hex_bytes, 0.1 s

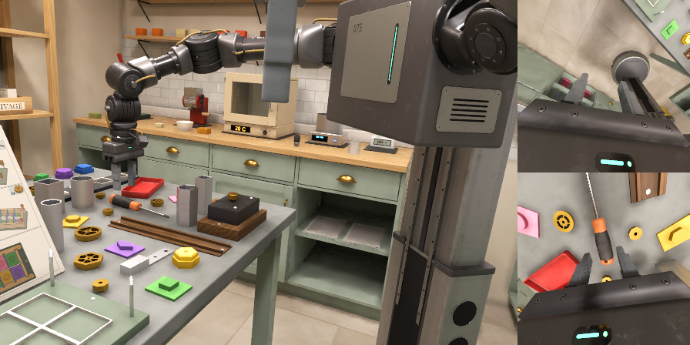R -356 317 1045, 0 100 0, -42 0 -91, 45. L 14 7 339, 0 100 0, 1 0 100, 54. Base. Camera 388, 2 24 97, 100 -7 0

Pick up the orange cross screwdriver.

8007FE89E80180280F96F800800800800800800817800800800
